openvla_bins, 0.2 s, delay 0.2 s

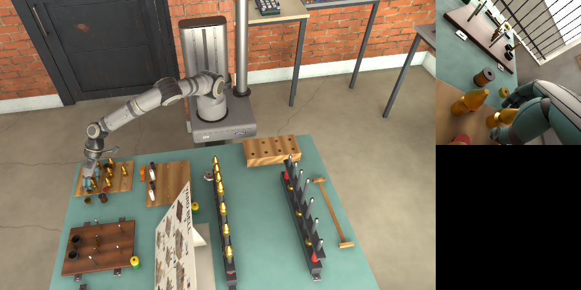R -493 152 1305, -8 72 69, -31 64 -70, 33, tips 12 16 105, 20 62 105, 5 62 105. Base. Camera 1070, -5 -68 -73

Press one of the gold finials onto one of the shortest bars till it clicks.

128 128 128 128 128 128 79 128 134 128 128 124 128 128 124 128 128 128 128
